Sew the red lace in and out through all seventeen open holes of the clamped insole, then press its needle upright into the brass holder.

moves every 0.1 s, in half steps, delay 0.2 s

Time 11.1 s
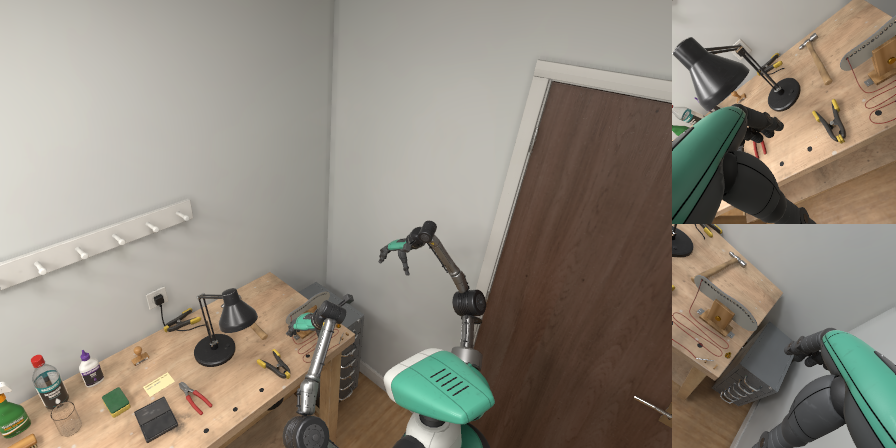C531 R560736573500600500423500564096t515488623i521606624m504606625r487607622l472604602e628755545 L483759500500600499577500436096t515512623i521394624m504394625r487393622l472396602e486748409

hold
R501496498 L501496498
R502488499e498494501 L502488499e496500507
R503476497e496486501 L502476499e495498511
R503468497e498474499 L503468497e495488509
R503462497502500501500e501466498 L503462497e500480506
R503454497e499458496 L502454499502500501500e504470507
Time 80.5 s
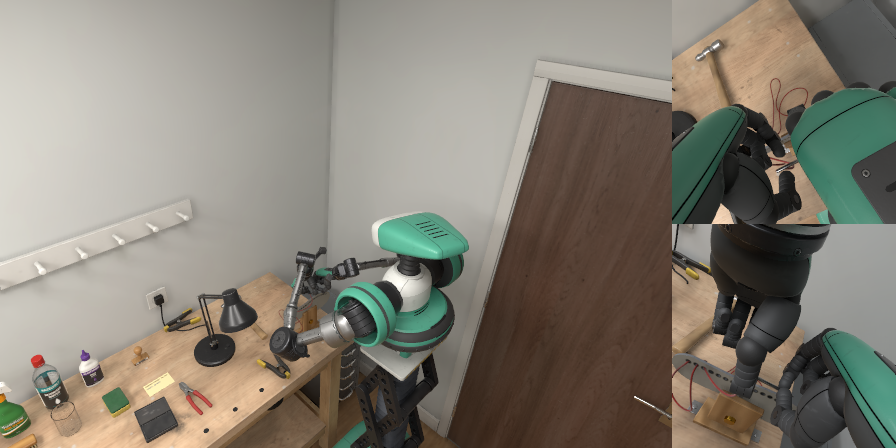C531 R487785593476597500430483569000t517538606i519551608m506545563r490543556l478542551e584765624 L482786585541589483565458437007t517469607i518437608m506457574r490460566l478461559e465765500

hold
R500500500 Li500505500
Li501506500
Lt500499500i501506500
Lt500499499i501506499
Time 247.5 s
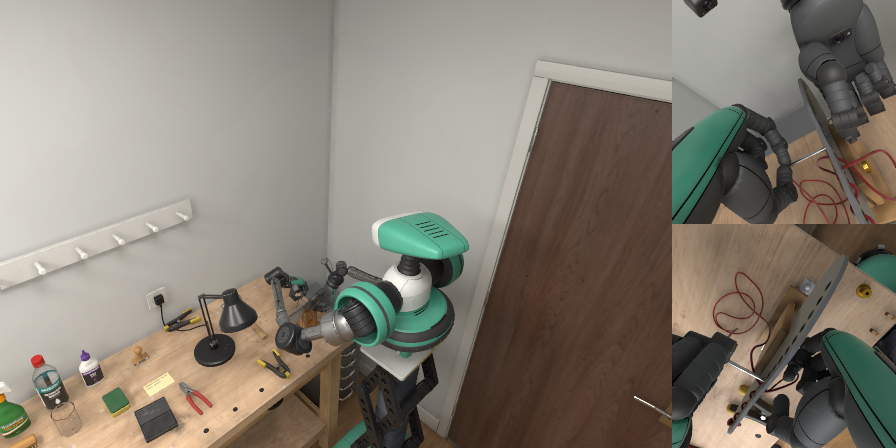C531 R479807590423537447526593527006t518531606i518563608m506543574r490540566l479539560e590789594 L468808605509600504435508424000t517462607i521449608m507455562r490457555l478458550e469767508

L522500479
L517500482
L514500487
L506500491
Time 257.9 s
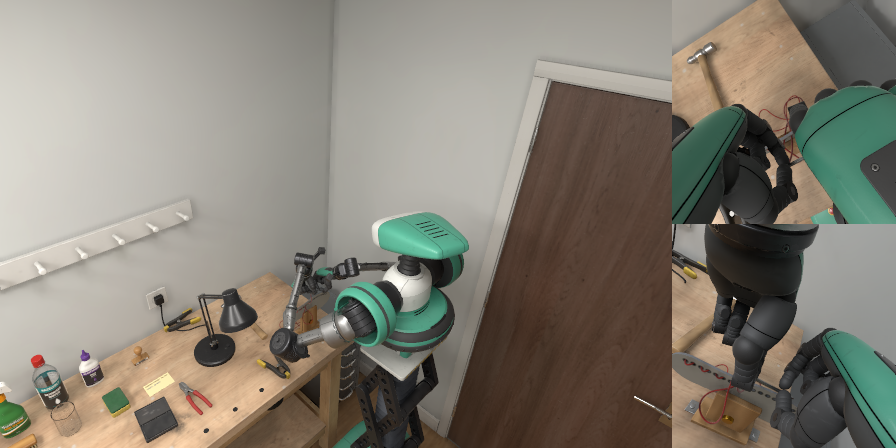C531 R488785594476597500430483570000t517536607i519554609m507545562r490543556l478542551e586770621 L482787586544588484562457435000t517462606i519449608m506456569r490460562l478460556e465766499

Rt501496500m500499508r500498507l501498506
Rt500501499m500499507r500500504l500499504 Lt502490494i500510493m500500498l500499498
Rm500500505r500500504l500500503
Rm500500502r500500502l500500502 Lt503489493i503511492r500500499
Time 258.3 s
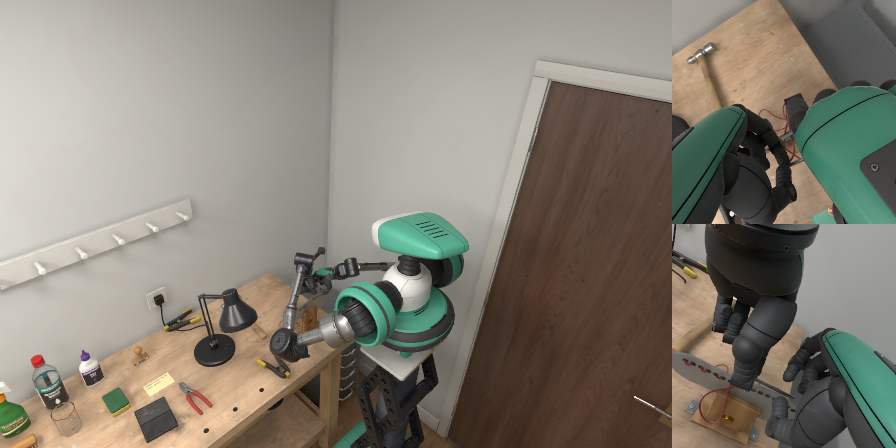C531 R488785594476597500430483570009t518529607i518563608m507544570r490541561l479540556e586770621 L482787586544588484562457435000t517462606i519449608m506456568r490459560l479460555e465766499

R505498503i500499500m500500502r500500502 Lt503488493m500500498r500499498l500500499
R512494509 Lt503492496i502508495m500499497r500499498l500499498
R520490518500498500500r500499501l501500501e526486517 L502490501502500499500r500499498
R526488528500494500500r500499501 L502476501505500495500m500499498r500499498
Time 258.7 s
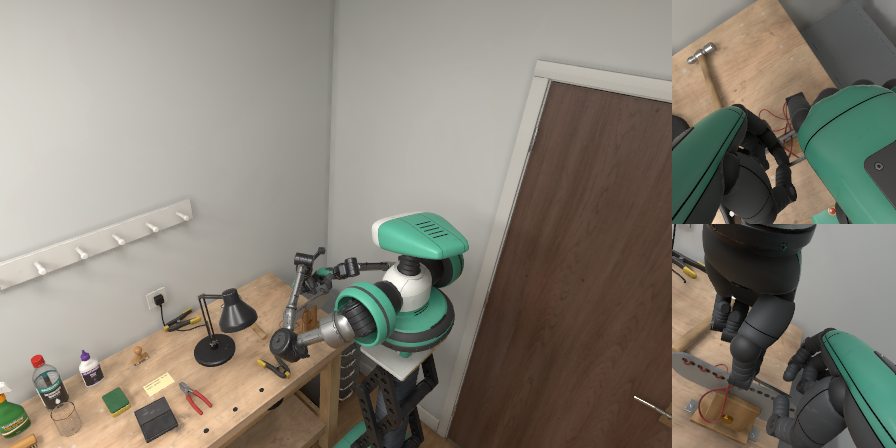C531 R489785595476597500430483570007t517531606i518563608m507543574r490541565l478540558e587770621 L482787586544588484562457435000t517462606i519449608m506456565r490458558l478459553e465766499

R524488535500488500500 L502456499509498488500t502492496l501500499
R517492538499480498500l500499501 L502434499515498481500
R505496536499472496500r500500501 L506416500518498478500
R493500535498468493500 L510402501521498475500e481476495
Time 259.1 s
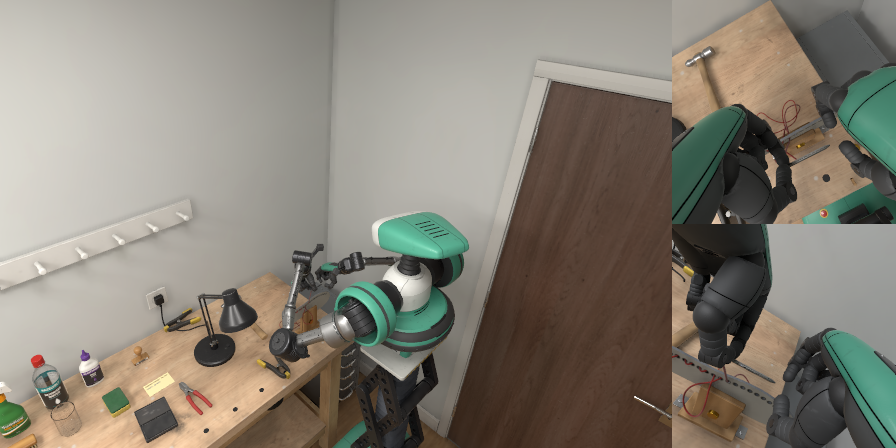C531 R493783600476597498426483565007t517531606i518562608m507543574r490540565l479540559e593767625 L483780586549586489560457433000t517462606i519449608m506455563r490457556l478458551e465765499

R483504533496466491500 L513396499523500475500t502491495i502509494e478472496
R479506532495464488500 L513394499523500475500t502489494i502510493e485480502
R476508529493464486500 L515394500523502475500t503488493i503512492
R474510528492464485500 L515394500523502477500t503486492i503513490
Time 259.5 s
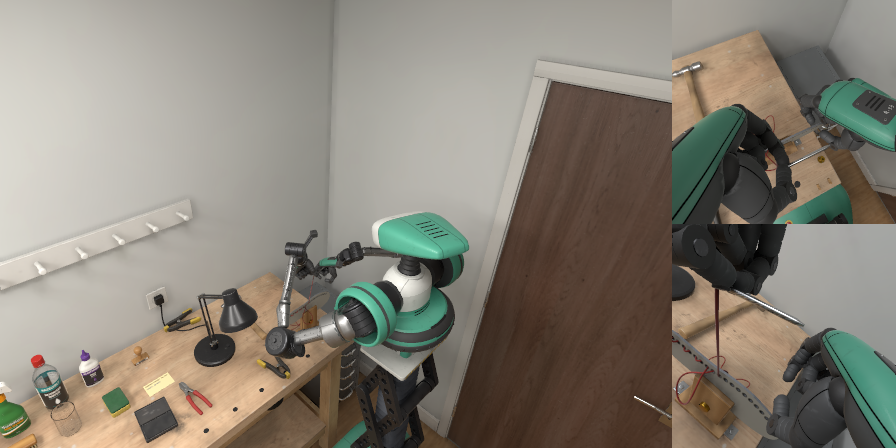C531 R491783607483598492412489547007t517531606i518562608m507543574r490540566l479539560e599761629 L485760587563578502554459427000t517462606i519449608m506455563r490457556l478458551e462762498

R472512526491464487500 L513394497522502479500t503485491i503515489
R473514524491464489500 L511394497522500479500t504483489i504516487
R473516522492464492500 L507392496522498479500
R472518519493462494500 L503392497524498480500
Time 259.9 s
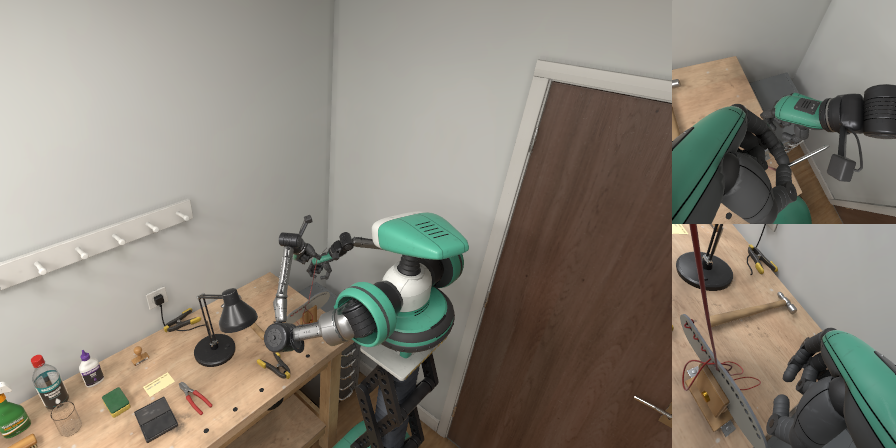C531 R486786613498598482402502519007t517531606i518562608m507543574r490540566l479539560e593757631 L489735587575564515547464419000t517461606i519449608m506455563r490457556l478458551e461758502

R474518514494462498500 L500392494524498480500i504516488
R475520510493464502500 L498392491524498480500
R474522505497464505500 L496390491524498480500
R472524503498464508500 L496392491524498482500
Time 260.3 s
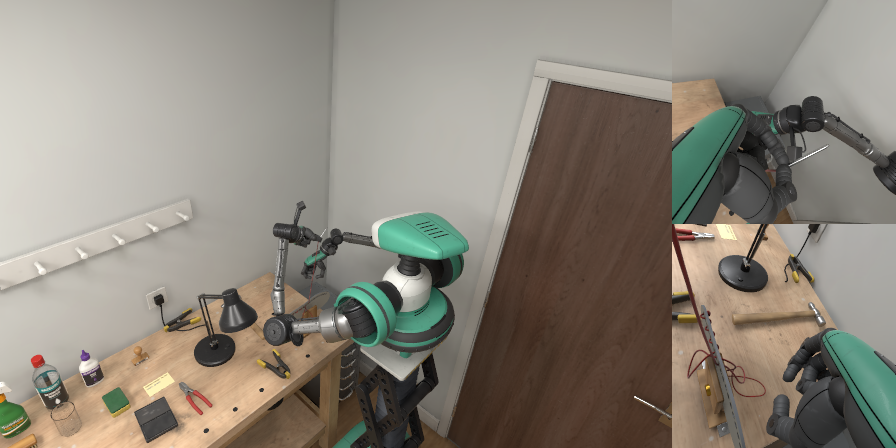C531 R480790616506597478400504492007t517531606i518562608m507543574r490540566l479539560e585757630 L489711586583550526543472414000t517461606i519449608m506455563r490457556l478458551e459753507

R473524499499462510500 L497392489524498482500
R473524499501462513500 L495394486526498482500
R474524497500462515500 L492394485526498482500e500470529
R474524497501464513500 L488394484526496482500
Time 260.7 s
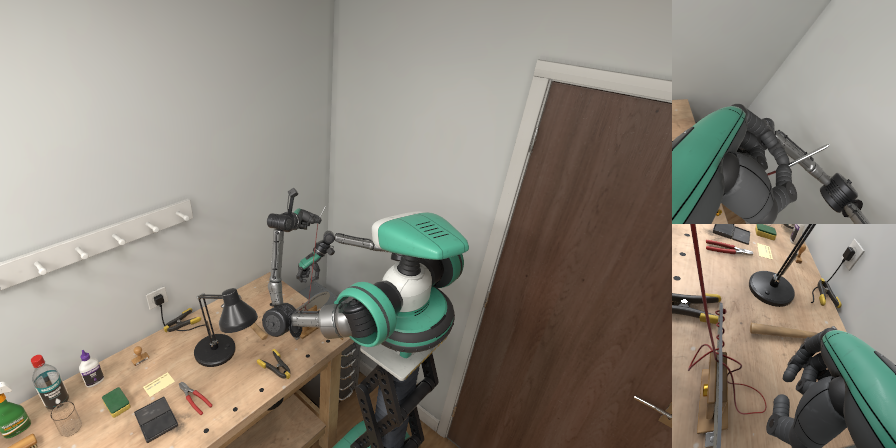C531 R475795616506597478405499469007t517531606i518562608m507543574r490540566l479539560e578757628 L489691585587535533542480411000t517461606i519449608m506455563r490457556l478458551e458748511

R474522497501466511500 L484394483524496482500
R476520498502468507500 L480396480525496484500
R480518499503472505500 L479396480525496484500
R486512498501480502500 L478396475525494484500
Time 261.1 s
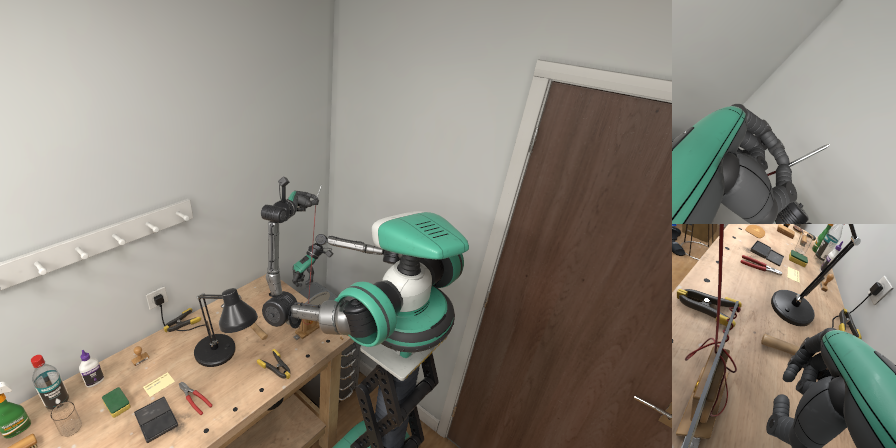C531 R469800616504598479418491444007t517531606i518562608m507543574r490540566l479539560e566757622 L485666581590516541542492410000t517461606i519449608m506455563r490457556l478458551e458739517

R490508499502488501500 L478396473525496484500
R496502499502494501500 L481398472525496484500
R500500500500496500500 L484398469525496484500
R500500500500498500500 L486398467525496484500
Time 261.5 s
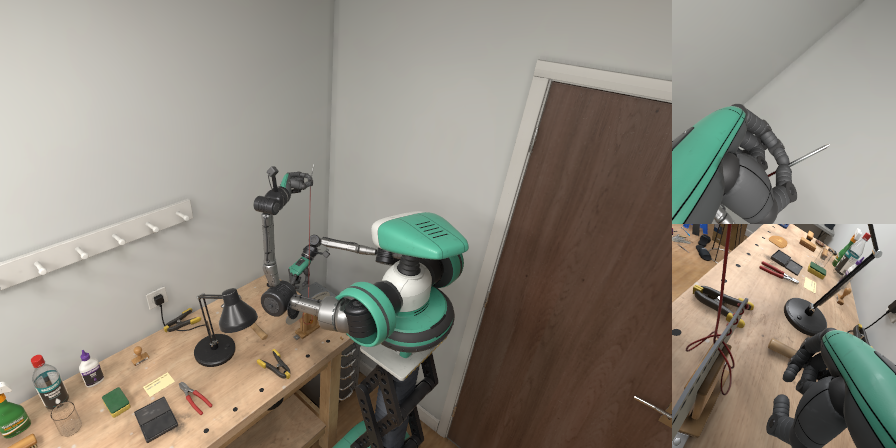C531 R467802615505598481424491435007t517531606i518562608m507543574r490540566l479539560e560755619 L480644576590499544545503411000t517461606i519449608m506455563r490457556l478458551e457730520

L487398465525498484500
L485400463525498484500
L486400461525498484500
L488400459525498484500
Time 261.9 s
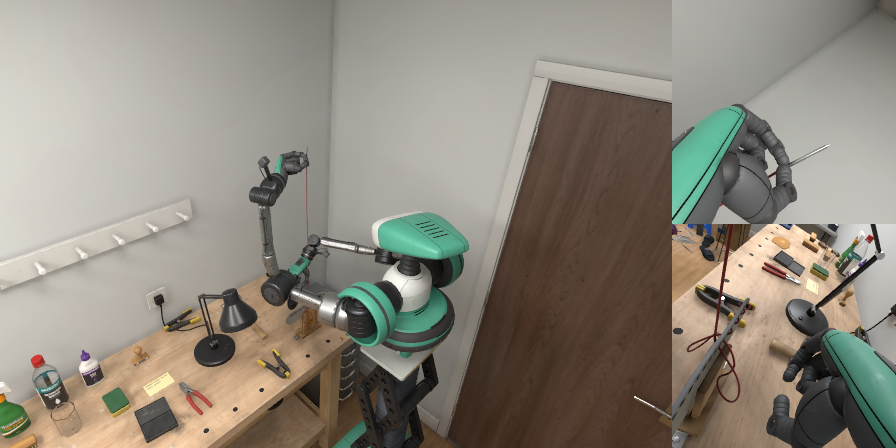C531 R466802615505598481425491435007t517531606i518562608m507543574r490540566l479539560e560755619 L478624570588483544547513412000t517461606i519449608m506455563r490457556l478458551e457722521

L489402458525500484500
L491402456525500484500
L492404452524500482500
L495406451524500482500
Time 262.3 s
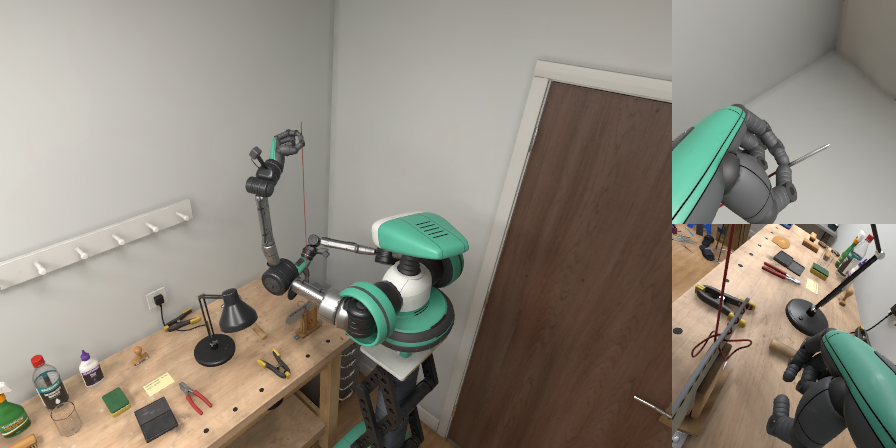C531 R466802615505598481425491435007t517531606i518562608m507543574r490540566l479539560e560755619 L475601560585465540549524416000t517461606i519449608m506455563r490457556l478458551e459709522

L495410449523498483500
L499416450520498487500
L503424449520498489500
L507430450518498488500
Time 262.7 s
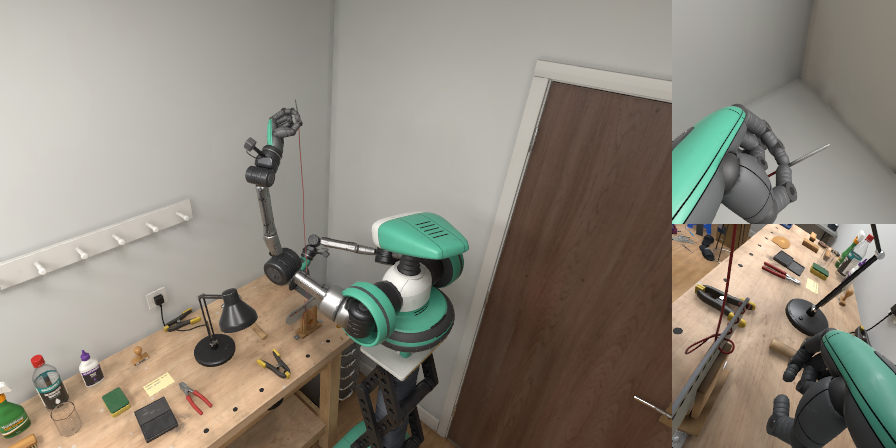C531 R466802616505598481425491435007t517531606i518562608m507543574r490540566l479539560e560755619 L473581550580450533553531421000t517461606i519449608m506455563r490457556l478458551e461698521

L509436451517498490500
L514440450517498492500t504487493i503513491
L518444449516498494500t503492496i502508494m500500499r500499499l500500499
L520444448516498494500i502509494
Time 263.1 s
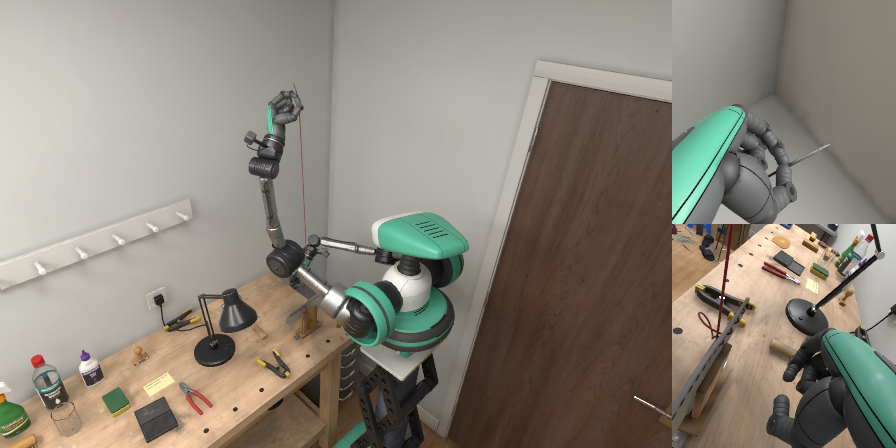C531 R466802616505598481425491435007t517531606i518562608m507543574r490540566l479539560e560755619 L475568539576441528556537426000t517462606i519449608m506455563r490457556l478458551e464689519

L521446446516500494500t503490494i502510492
L523448444516500496500t504488493i503512491
L523452444516500496500t504486492i503513490m500500501r500501500l500500501
L523454444516500494500t504485491i503515489
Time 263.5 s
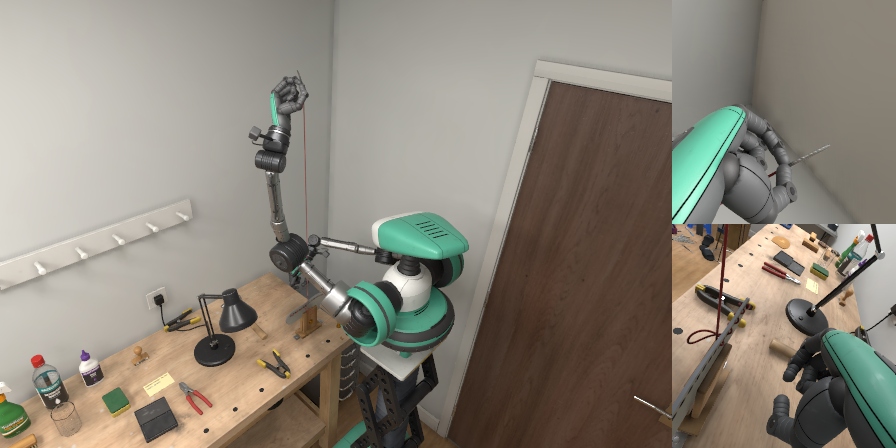C531 R467802615505598481425491435007t517531606i518562608m507543574r490540566l479539560e560755619 L478558530574436522557543430000t517462606i520449608m506455562r490456555l478458550e467684517

L525456447514502493500t504483490i504516488
L526460449512502495500t504485491i504514489
L526464451511502497500t504484490i504515488
L523468454511502497500t504483490
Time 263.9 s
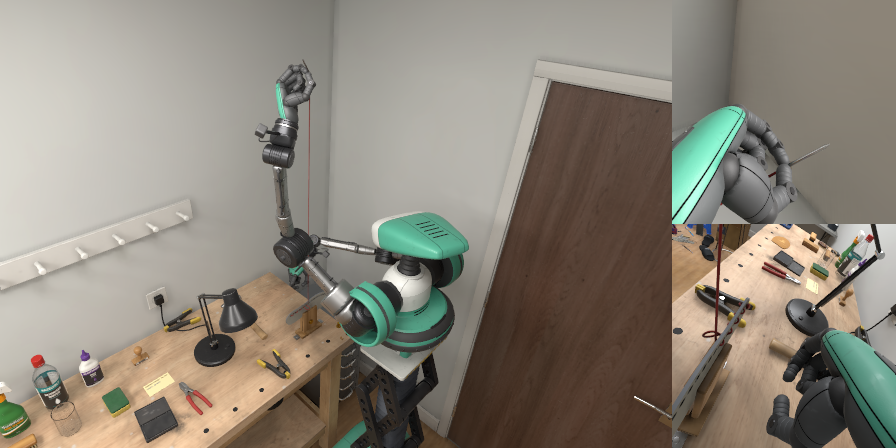C531 R466802615505598481425491435007t517531606i518562608m507543574r490540566l479539560e560755619 L484547517572432514558548435000t517462606i519449608m506455563r490457556l478458551e471675513

L519474462511502497500
L514480471t504485491i504514489
L509486482504500499500t503490494i502511492m500500499r500499500l501500499
L507492489t503493496i502508494
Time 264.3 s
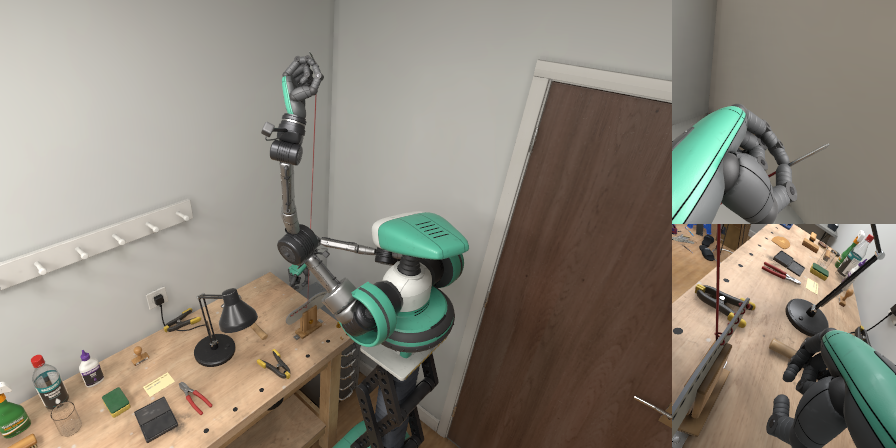C531 R467802615505598481425491435007t517531606i518562608m507543574r490540566l479539560e560755619 L488542508571430508559552438000t517461606i519449608m506455563r490457556l478458551e474671510

L503496497502500499500t503492496i502509494
Lt503490494i502510492
Lt503488493i503512491m500500501l500500501
Lt503486492i503513490
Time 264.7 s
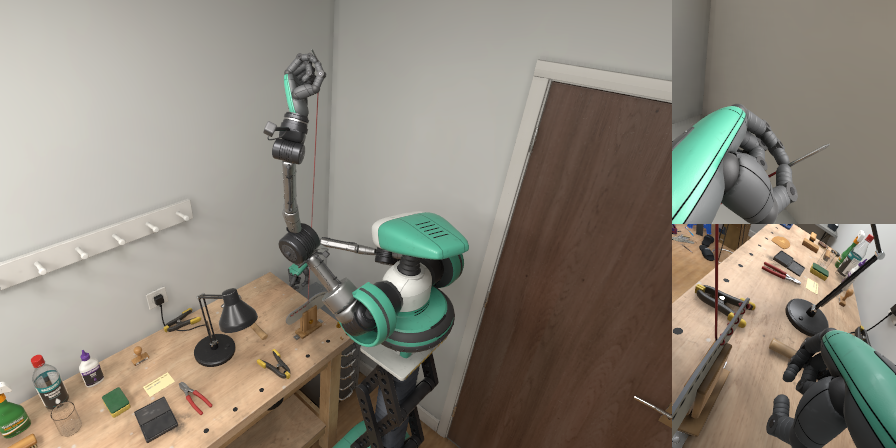C531 R466802615505598481425491435007t517531606i518562608m507543574r490540566l479539560e560755619 L489540507570429507559553439000t517462606i519449608m506455562r490456556l478458550e475670510

Lt504485491i504514489
Lt504483490i504516488
hold
hold
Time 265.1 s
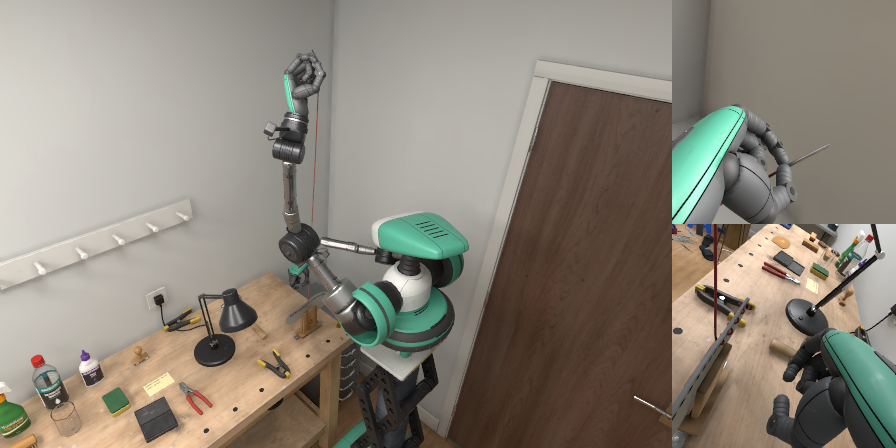C531 R466802615505598481425491435007t517531606i518562608m507543574r490540566l479539560e560755619 L489540507570429507559553439000t517462606i519449608m506455563r490456556l478458551e475670510

Li504516487
hold
hold
hold
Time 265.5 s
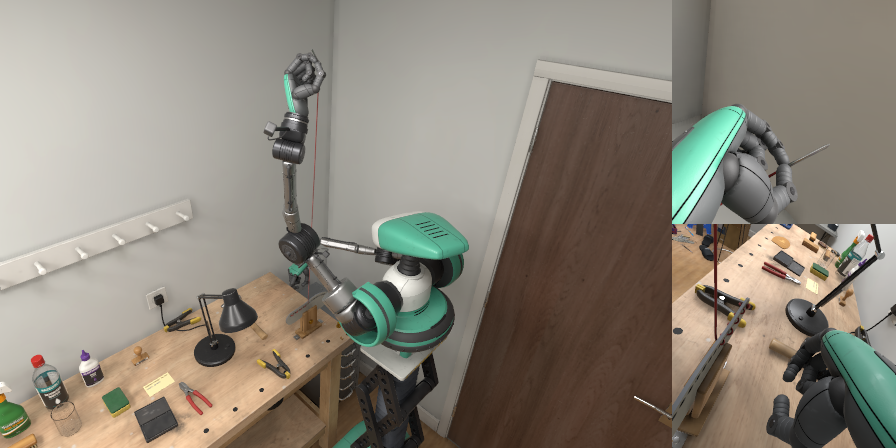C531 R466802615505598481425491435007t517531606i518562608m507543574r490540566l479539560e560755619 L489540507570429507559553439000t517462606i519449608m506455563r490456556l478458551e475670510

hold
hold
hold
hold
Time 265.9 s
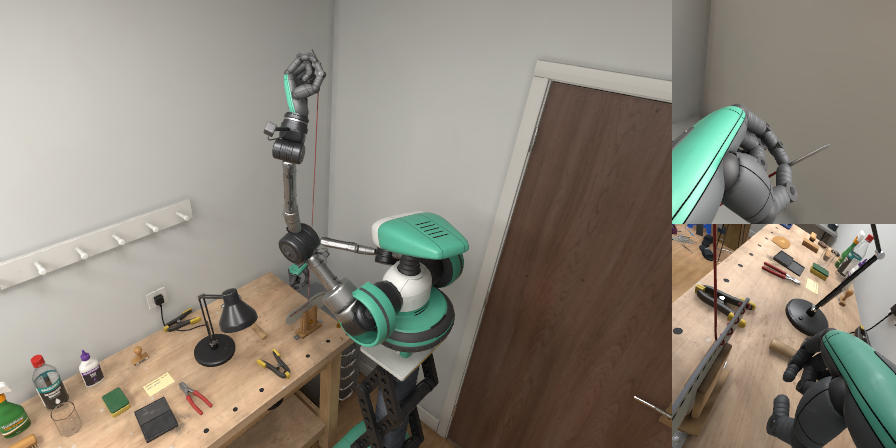C531 R466802615505598481425491435007t517531606i518562608m507543574r490540566l479539560e560755619 L489540507570429507559553439000t517462606i519449608m506455563r490456556l478458551e475670510

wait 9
L496506507498500501500
L491514518495500503500
L479526538491500504500
L472540557486500505500
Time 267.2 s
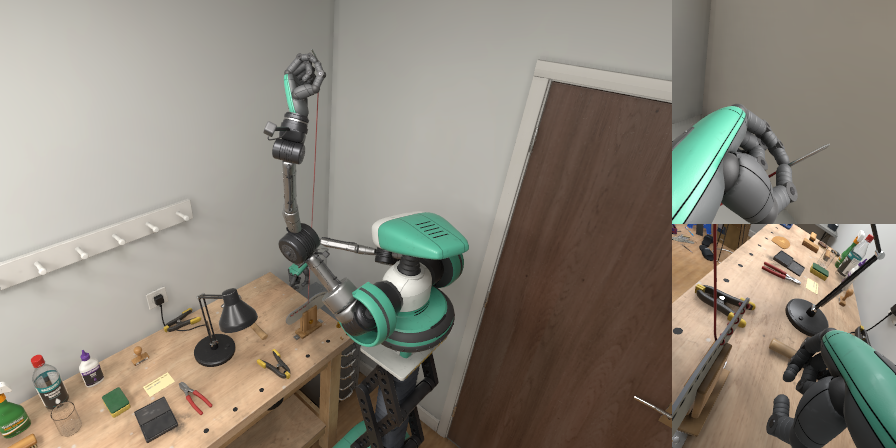C531 R467802615505598481425491435007t517531606i518562608m507543574r490540566l479539560e560755619 L488541507571430507559552438000t517462606i519449608m506455563r490456556l478458551e475670510

L464554573482498505500
L462562581479498507500
L463568581478498506500
L468570580478500506500
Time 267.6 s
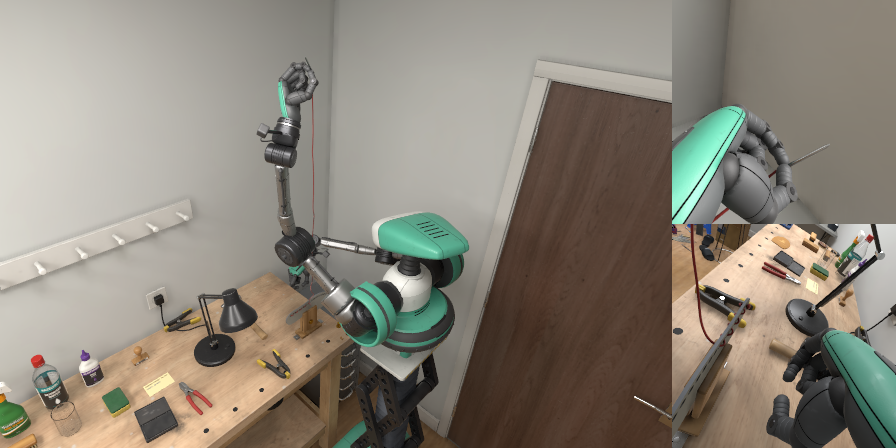C531 R467802615505598481425491435007t517531606i518562608m507543574r490540566l479539560e560755619 L483549518572433514558548434000t517462606i519449608m506455563r490456556l478458551e471677514

L473574578477500508500
L476578574477502508500
L481582569477502510500
L486586567476502512500
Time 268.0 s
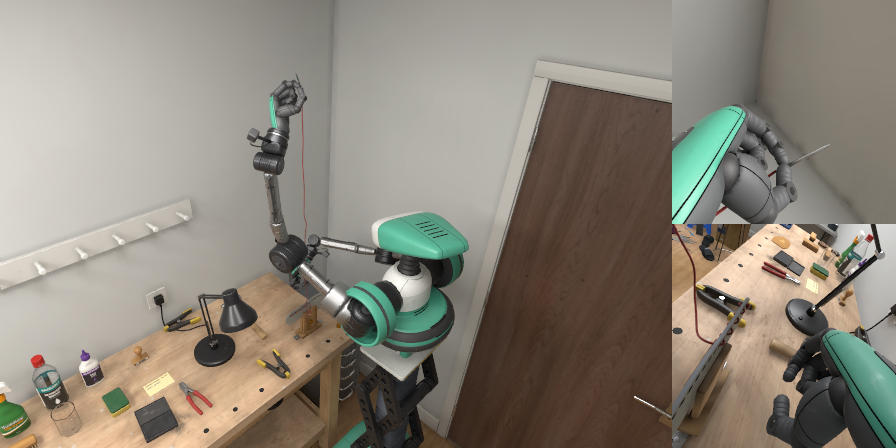C531 R466802615505598481425491435007t517531606i518562608m507543574r490540566l479539560e560755619 L476566538576440526556538426000t517462606i519449608m506455563r490456556l478458551e464690520

L493590562477502515500
L500592560477502515500
L506594555477502517500
L509596552474502518500
